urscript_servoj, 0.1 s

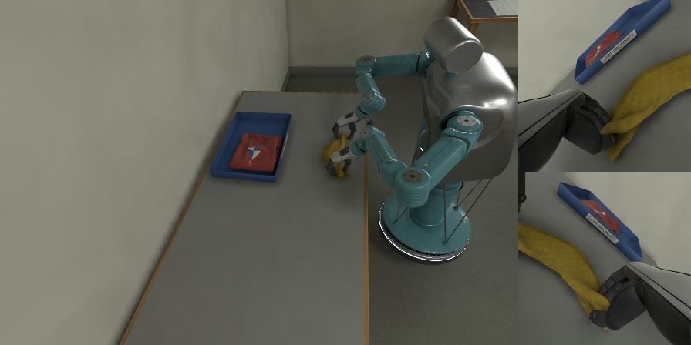R joints 98 11 -91 114 46 -102 105, 487 11 18, 0 0 -100, 99 -11 0, 33, tips 15 23 124, 21 70 126, 4 71 125. L joints 102 61 -96 134 45 -82 88, 497 234 17, 0 0 -100, -99 -17 0, 21, tips 15 -30 124, 21 -68 125, 4 -64 125. Torso joints 160. Base. Camera 509 1142 962, 25 -65 -72, -97 -23 -12
servoj([1.7070, 0.1944, -1.5923, 1.9879, 0.8043, -1.7760, 1.8369]) # right
rq_move(169) # right
set_thumb([0.015, 0.023, 0.124]) # right
set_index([0.021, 0.070, 0.126]) # right
set_middle([0.004, 0.071, 0.125]) # right
servoj([1.7806, 1.0592, -1.6754, 2.3460, 0.7878, -1.4335, 1.5412]) # left
rq_move(199) # left
set_thumb([0.015, -0.030, 0.124]) # left
set_index([0.021, -0.068, 0.125]) # left
set_middle([0.004, -0.064, 0.125]) # left
set_torso([0.160])
set_base([0.000, 0.000, 0.0000])

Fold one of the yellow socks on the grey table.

rq_move(151) # right
set_thumb([0.015, 0.017, 0.125]) # right
set_index([0.021, 0.075, 0.126]) # right
set_middle([0.004, 0.077, 0.125]) # right
rq_move(192) # left
set_thumb([0.015, -0.028, 0.125]) # left
set_index([0.021, -0.070, 0.126]) # left
set_middle([0.004, -0.066, 0.126]) # left
